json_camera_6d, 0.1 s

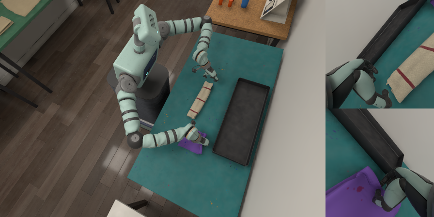R 245 216 1098, 4 39 92, 92 35 -18, 0, tips 14 30 89, 16 43 91, 6 38 53. L 323 -196 1204, 11 41 91, -86 -42 29, 31, tips 13 -10 91, 13 -69 92, 5 -37 62. Base. Camera 1117, -10 -41 -91
{"right": {"position": [0.245, 0.216, 1.098], "rotation": [0.394, -0.853, 0.341, 0.918, 0.351, -0.184], "gripper": 0.000, "thumb": [0.014, 0.030, 0.089], "index": [0.016, 0.043, 0.091], "middle": [0.006, 0.038, 0.053]}, "left": {"position": [0.323, -0.196, 1.204], "rotation": [-0.499, 0.811, -0.306, -0.860, -0.420, 0.289], "gripper": 0.031, "thumb": [0.013, -0.010, 0.091], "index": [0.013, -0.069, 0.092], "middle": [0.005, -0.037, 0.062]}, "base": [0.000, 0.000, 0.000]}

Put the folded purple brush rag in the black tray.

{"right": {"position": [0.245, 0.215, 1.096], "rotation": [0.394, -0.853, 0.341, 0.918, 0.348, -0.191], "gripper": 0.000, "thumb": [0.016, 0.041, 0.084], "index": [0.019, 0.032, 0.084], "middle": [0.005, 0.037, 0.053]}, "left": {"position": [0.322, -0.196, 1.204], "rotation": [-0.499, 0.811, -0.306, -0.860, -0.420, 0.289], "gripper": 0.030, "thumb": [0.012, -0.010, 0.091], "index": [0.013, -0.069, 0.092], "middle": [0.005, -0.036, 0.061]}, "base": [0.000, 0.000, 0.000]}
